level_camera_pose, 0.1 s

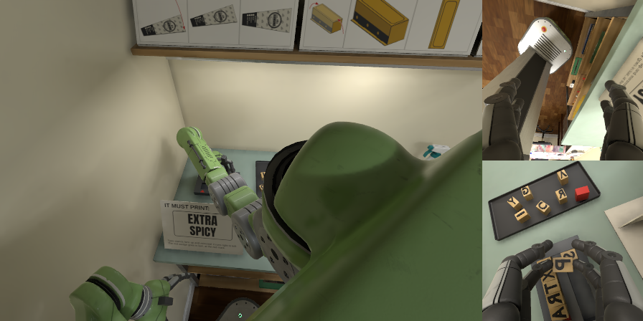R -54 723 529, 55 82 -14, -39 10 -91, 28, tips 18 -22 147, 18 22 147, -18 23 147, -18 -23 147. L -168 664 59, 30 95 2, -7 0 100, 126, tips 18 74 147, 18 -74 147, -18 -74 147, -18 74 147. Base. Head -50 49. Camera 1632, 0 75 66, 100 0 0
R487681382555582486461510409028t500500500i500500500m500500500r500500500 L458666265530595502493500600126t500500500i500500500m500500500r500500500 B500500500 E500500

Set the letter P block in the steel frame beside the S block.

R484681381560580497482511402028t500501500m500493498r500508498
